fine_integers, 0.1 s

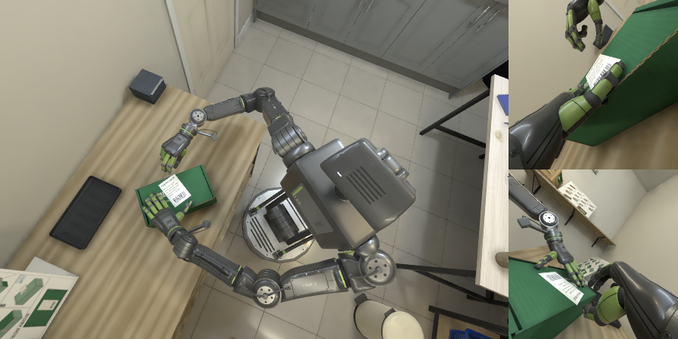R 421 -411 982, 62 34 -71, 62 34 70, 34, tips 15 22 124, 24 71 125, 6 71 126, -10 40 67, -21 39 60. L 535 -263 900, 29 -25 -92, -1 96 -26, 75, tips 114 -60 43, 27 -147 93, 5 -154 100, -18 -145 97, -40 -123 85. Base. Camera 362 -26 1885, -23 -23 -94, -86 51 9
42126,-41125,98210,13274,22290,9216,3397,1494,2207,12424,2380,7093,12536,622,7115,12559,-988,4030,6651,-2132,3892,6007,53486,-26295,89982,-737,28210,-3773,7541,11425,-6013,4342,2664,-14664,9319,463,-15443,10046,-1806,-14452,9739,-4001,-12263,8521,0,0,0

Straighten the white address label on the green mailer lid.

42293,-40949,97173,13280,22300,9196,3432,1507,2184,12474,2377,7172,12602,620,7135,12565,-993,4030,6654,-2106,3896,6019,53414,-26164,89016,-498,28112,-3146,8251,11425,-5213,5442,2764,-14964,8819,390,-15207,10364,-1814,-14438,9754,-4008,-12259,8525,3,-3,2
